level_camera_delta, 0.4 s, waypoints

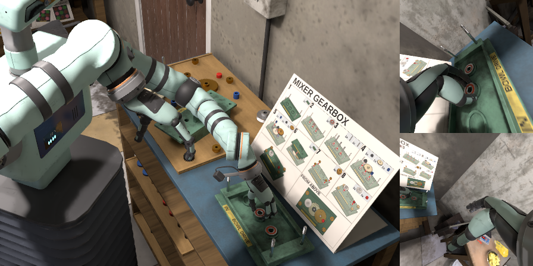R -64 536 589, 0 100 0, 93 0 -37, 81, tips 13 -10 103, 18 89 104, 3 90 105. L 160 977 799, 1 100 0, -74 0 67, 24, tips 13 -21 104, 20 -57 105, 5 -58 105. Base. Camera 1848, 0 65 76, 100 0 0

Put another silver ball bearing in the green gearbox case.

R500500500500500500500 L500500501500500500501t500501500i500499500m500499500
